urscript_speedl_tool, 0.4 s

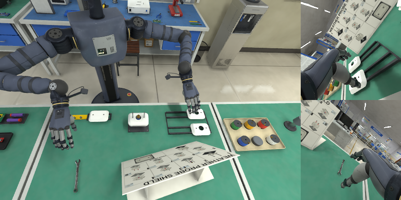R -295 622 238, 13 92 -38, 21 -40 -89, 90, tips 15 -7 125, 21 97 127, 4 100 125, -13 101 121, -28 100 105. L 275 665 460, 28 91 -31, -2 33 94, 92, tips 15 7 124, 21 -100 125, 4 -100 125, -13 -101 122, -28 -100 104. Camera 763, 6 80 59, 100 -8 0

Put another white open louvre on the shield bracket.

speedl(in_tool([0.000, 0.000, 0.000, 0.00, 0.00, 0.00]), a=5) # right
rq_move(16) # right
set_thumb([0.000, 0.000, 0.000]) # right
set_index([0.000, 0.000, 0.000]) # right
set_middle([0.000, 0.000, 0.000]) # right
set_ring([0.000, 0.000, 0.000]) # right
set_little([0.000, 0.000, 0.000]) # right
speedl(in_tool([-0.110, 0.048, 0.061, 0.05, -0.04, 0.01]), a=5) # left
rq_move(12) # left
set_thumb([0.000, 0.000, 0.000]) # left
set_index([0.000, 0.000, 0.000]) # left
set_middle([0.000, 0.000, 0.000]) # left
set_ring([0.000, 0.000, 0.000]) # left
set_little([0.000, 0.000, 0.000]) # left
